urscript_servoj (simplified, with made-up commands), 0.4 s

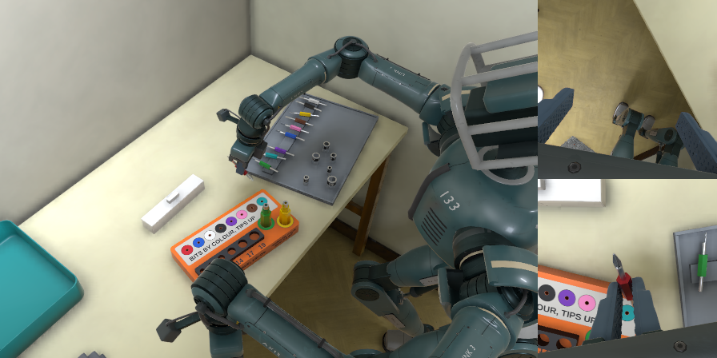R joints 98 33 -98 85 -93 83 68, 561 -171 124, 19 -6 -98, -27 -96 0, 12. L joints 122 54 -108 83 107 -100 42, 490 351 251, 0 0 -100, 26 -97 0, 110. Torso joints 266. Base. Camera 384 666 1060, 8 -65 -76, -99 -13 1
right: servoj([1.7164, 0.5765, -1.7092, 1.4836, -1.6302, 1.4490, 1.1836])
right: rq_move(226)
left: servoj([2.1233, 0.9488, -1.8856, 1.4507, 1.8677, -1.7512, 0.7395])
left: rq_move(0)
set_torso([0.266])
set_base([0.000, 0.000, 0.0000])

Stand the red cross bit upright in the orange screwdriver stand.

right: servoj([1.7232, 0.3363, -1.7603, 1.4538, -1.9222, 1.3491, 1.4234])
right: rq_move(255)
set_base([0.000, 0.000, 0.0003])
